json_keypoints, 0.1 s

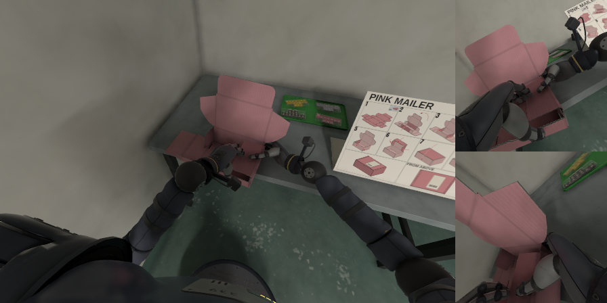R 561 46 77, -10 98 -17, 96 5 -27, 91, tips 14 -6 124, 21 99 125, 4 99 125, -12 100 121, -27 99 105. L 456 88 89, 30 -28 -91, -94 9 -34, 75, tips 15 -2 124, 21 -91 126, 4 -91 126, -13 -92 122, -28 -93 108. Base. Head 16 51. Camera 123 21 584, 60 18 -78, 28 -96 0
{"right": {"points": [572.7, -72.0, 97.5, 507.9, 43.0, 91.9, 614.1, 48.3, 61.8], "thumb": [14.1, -6.5, 124.2], "index": [20.9, 99.2, 125.3], "middle": [3.6, 98.9, 125.3], "ring": [-12.3, 99.8, 121.4], "little": [-27.5, 98.8, 105.2]}, "left": {"points": [419.8, 121.0, 198.6, 411.5, 92.1, 73.1, 500.3, 83.8, 104.9], "thumb": [14.9, -1.7, 124.4], "index": [21.3, -91.3, 125.6], "middle": [3.9, -91.3, 125.7], "ring": [-12.8, -91.9, 121.9], "little": [-27.6, -93.1, 107.8]}, "base": [0.0, 0.0, 0.000], "head": [0.287, 0.889]}

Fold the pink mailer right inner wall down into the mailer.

{"right": {"points": [571.9, -72.2, 93.7, 508.4, 42.9, 87.0, 612.4, 47.8, 58.1], "thumb": [7.4, -3.8, 124.1], "index": [20.8, 99.4, 125.3], "middle": [3.6, 98.7, 125.3], "ring": [-12.2, 100.0, 121.3], "little": [-29.0, 100.9, 104.2]}, "left": {"points": [431.9, 119.5, 198.0, 421.9, 91.6, 73.1, 508.4, 83.4, 101.4], "thumb": [14.9, -6.0, 124.4], "index": [21.2, -90.9, 125.5], "middle": [4.0, -90.8, 125.7], "ring": [-12.8, -87.4, 121.9], "little": [-27.6, -88.6, 108.8]}, "head": [0.286, 0.889]}
